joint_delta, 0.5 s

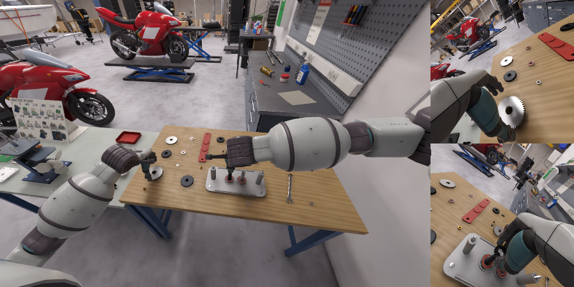R joints 102 35 -107 127 39 -82 101, 567 -11 135, 0 -1 -100, 100 0 0, 27, tips 21 31 153, 34 78 155, 9 79 154. L joints 11 45 -2 124 23 -79 41, 560 401 52, 1 0 -100, -96 -29 -1, 98, tips 21 1 153, 34 -117 154, 9 -118 154. Torso joints 531. Base. Camera 157 10 670, 71 9 -70, 12 -99 0

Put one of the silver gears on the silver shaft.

R466493477477454518512486t501512498i499494498m500494498 L493487486485479521501501t500501500i500500500m501500500 B500500500
